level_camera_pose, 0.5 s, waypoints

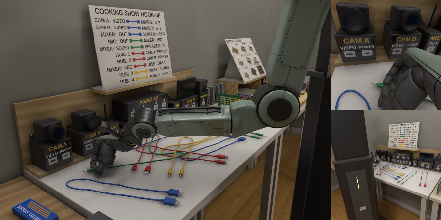R -232 422 782, -49 86 -17, -39 -4 92, 0, tips 22 43 129, 25 65 132, 8 53 82, -13 48 74. Base. Camera 426, 0 27 96, 100 1 0
R442605445451586483461496592000t500500500i500500500m500500500r500500500 B500500500

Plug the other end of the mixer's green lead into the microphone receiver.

R442599446t502512494i503488492m500500495r500502495
